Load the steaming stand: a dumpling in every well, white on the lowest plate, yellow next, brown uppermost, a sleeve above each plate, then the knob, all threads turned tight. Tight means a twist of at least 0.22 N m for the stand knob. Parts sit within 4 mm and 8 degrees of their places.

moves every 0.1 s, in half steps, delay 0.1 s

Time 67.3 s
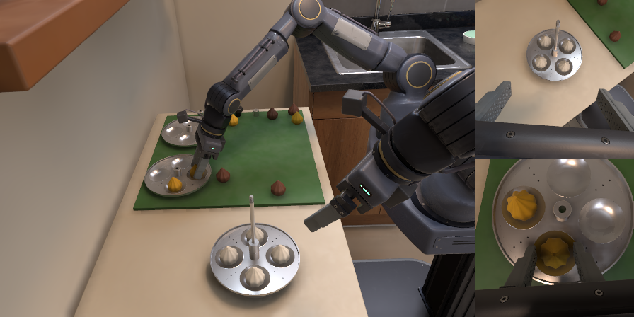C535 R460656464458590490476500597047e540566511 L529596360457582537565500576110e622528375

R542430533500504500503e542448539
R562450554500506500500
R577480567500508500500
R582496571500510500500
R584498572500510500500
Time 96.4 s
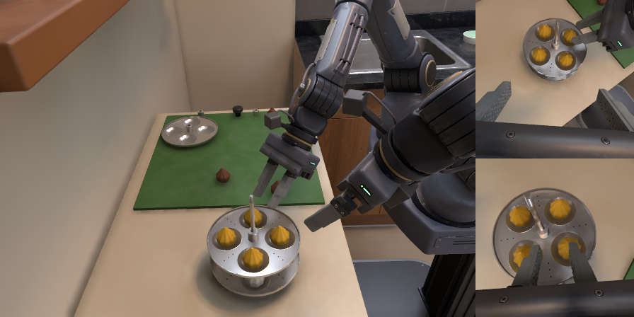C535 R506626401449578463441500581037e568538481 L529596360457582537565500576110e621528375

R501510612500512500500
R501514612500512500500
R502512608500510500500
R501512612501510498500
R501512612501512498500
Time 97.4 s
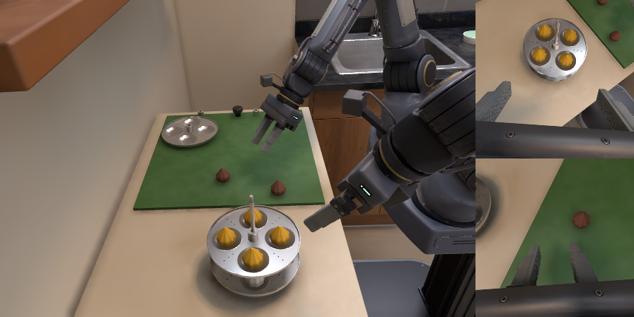C535 R505634460443578473458500591037e583529501 L529596360457582537565500576110e621528374

R502512610500510500500e518492497
R502512608500510500500
R502512608500512500500
R501512612502512501500
R501514612502510501500e494504530
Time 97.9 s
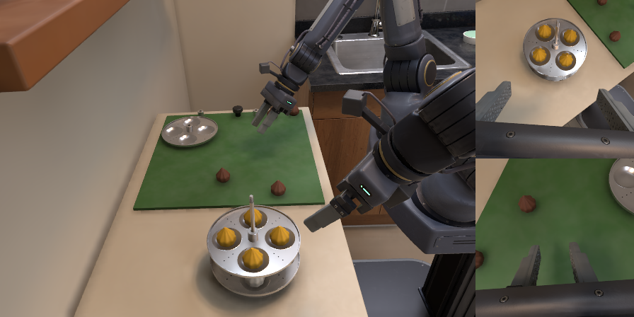C535 R505637489441578479467500594037e585528506 L529596360457582537565500576110e621527374

R501512612500512500500e491506529
R501512612500512500500e487508527
R502512608502510501500e483510526
R502514608502510501500e484512530
R502512610500510500500
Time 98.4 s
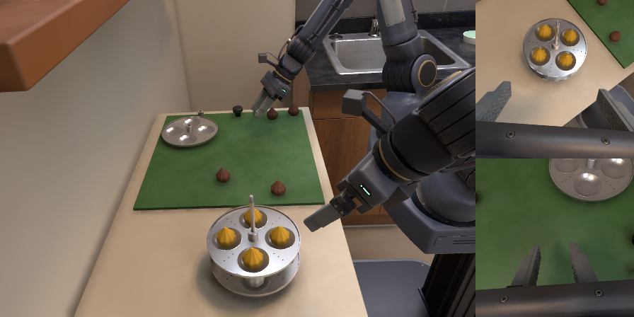C535 R504641519439578485477500597037e581530513 L529596360457582537565500576110e621527374

R502512610500512500500
R502512608500512500500
R502510604500510500500
R502508578500508500500
R503506556
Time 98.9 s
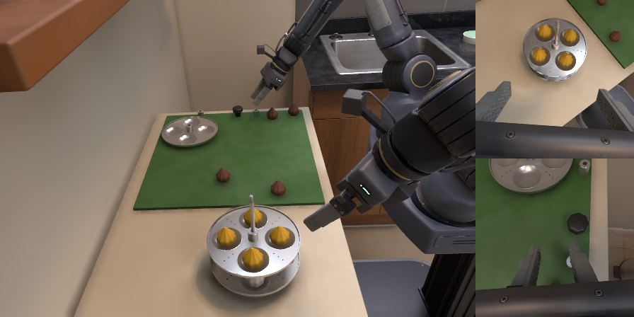C535 R504644546438578491486501599037e574535520 L529596360457582537565500576110e621528374

R502502526502504501500
hold
hold
hold
hold
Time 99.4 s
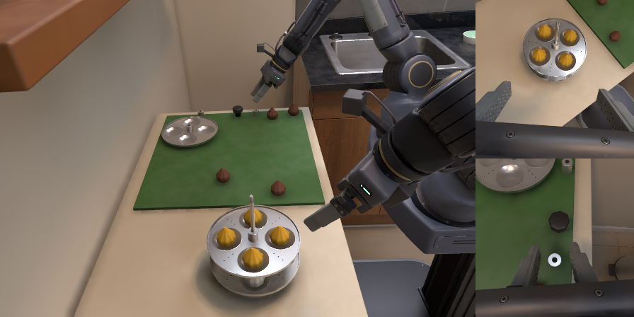C535 R504645550438578492488500599037e573536521 L529596360457582537565500576110e621528375

hold
hold
R503498499
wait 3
R505526497
R506552496
R505558497
R504550499
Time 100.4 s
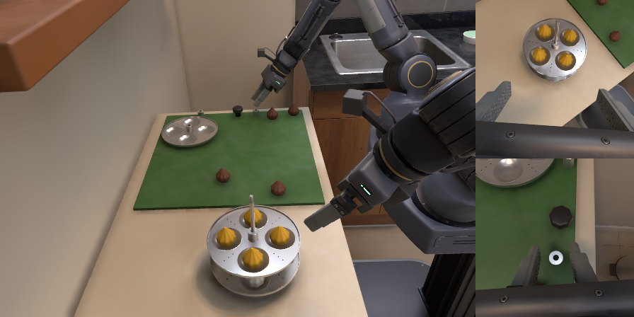C535 R505652549438578492488500599037e567540523 L529596360457582537565500576110e621528374

R504534499
R504520501e477516499
hold
hold
hold
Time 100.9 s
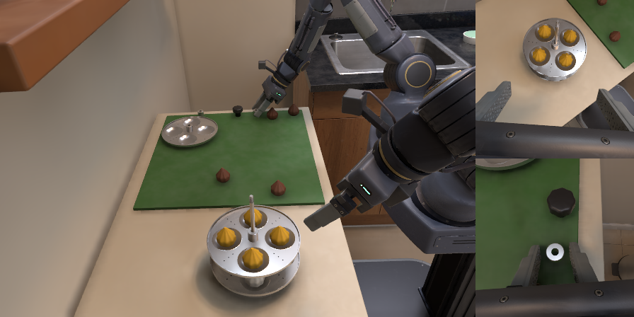C535 R505659549438578492488500599037e562544523 L529596360457582537565500576110e621527375

R502500501500500500464
hold
hold
R503498499
hold
hold
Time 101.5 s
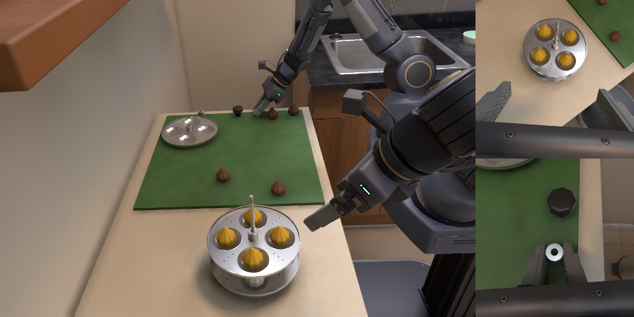C535 R505659549438578492488500599021e562544523 L529596360457582537565500576110e621527374

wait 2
R502478501
R501454496
R501428479499498502500
R499416458499496502500
R498430430500492500500
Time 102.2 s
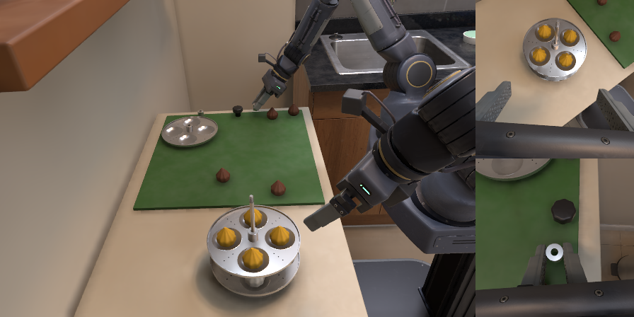C535 R505650547437578492487500599021e570538522 L529596360457582537565500576110e621527375

R496450404500490500500
R494464391500488500500
R496472391498486499500
R496474391498486499500
R496472391500488500500
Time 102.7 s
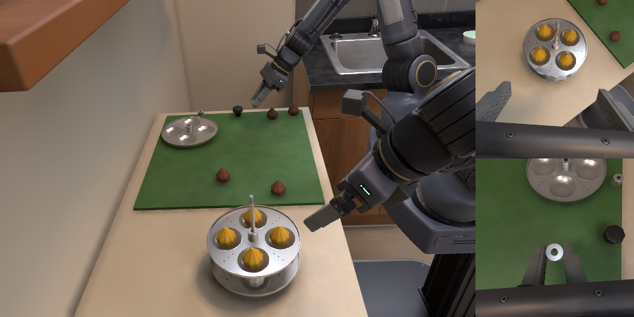C535 R504637522439578486478500597021e585529515 L529596360457582537565500576110e621527374

R496472391500488500500
R496472391499488502500
R496472391499488502500
R496470389498486499500
R496470389498486499500
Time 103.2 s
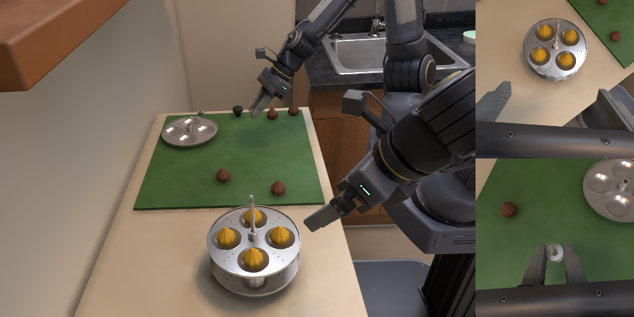C535 R502630492440578479467500594021e590526504 L529596360457582537565500576110e621527374

R496470391499488502500
R496470389499488502500
R496470391500488500500
R496472391500486500500
R498472392499486502500
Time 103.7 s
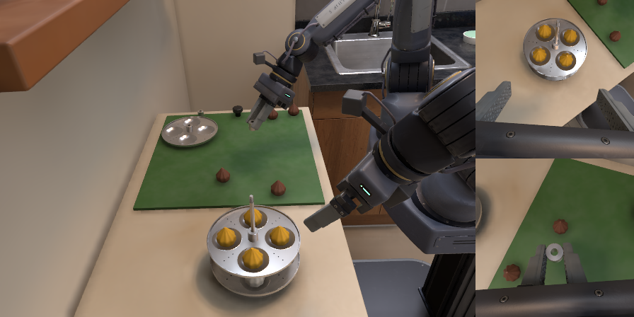C535 R501622459444578472455500589021e596528476 L529596360457582537565500576110e621527374

R497472394497488501500e517518442
R497470394498488499500e512522443
R498470392500486500500e510524442
R498470390499486502500
R498472392499488502500
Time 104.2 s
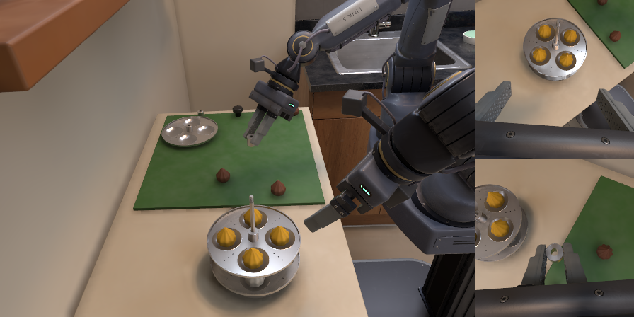C535 R500614430448578465444500583021e600535459 L529596360457582537565500576110e621527374

R497472394498488499500
R497472394498486499500
R497472394499486502500
R497480394499488502500
R498488396498488499500e478538463
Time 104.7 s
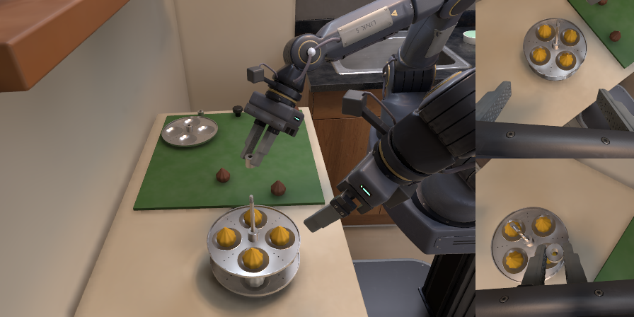C535 R499608403452578460436500577021e600542448 L529596360457582537565500576110e621527374

R500498418498490499500e477530474
R500502449499494502500
R502502475499496502500
hold
R501498503
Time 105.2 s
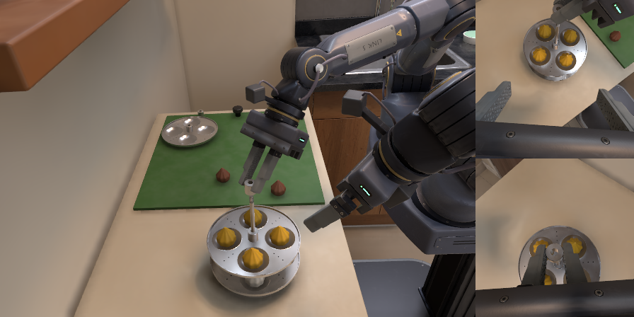C535 R498608384455578457430500572021e596550441 L529596360457582537565500576110e621527375

hold
hold
hold
R503496505
hold
hold
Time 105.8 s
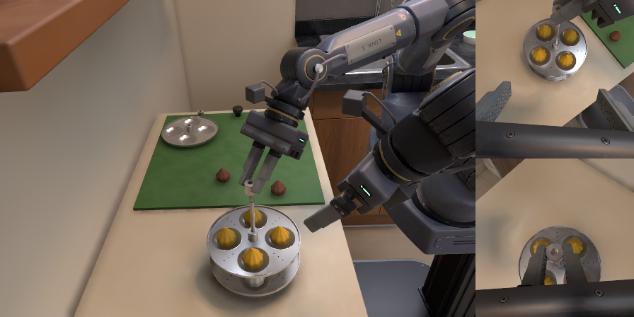C535 R498608384455578456430500572021e596550441 L529596360457582537565500576110e621527375

R501498503
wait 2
R503502503
R503504503
R503510503
R501516503
R501516503
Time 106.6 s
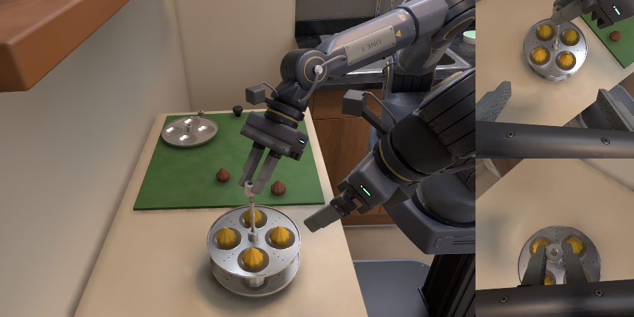C535 R498609384455578456430500572021e596550441 L529596360457582537565500576110e621527374

R501510503
R504508501
hold
hold
R504498501
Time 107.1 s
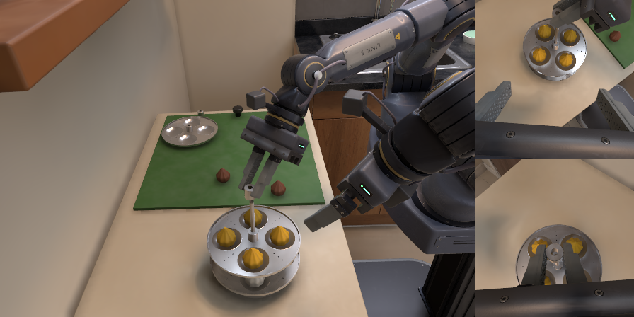C535 R498611384454577456430499572021e596550441 L529596360457582537565500576110e621527374

R504490501
R503482503
R503478503
R501484503
hold
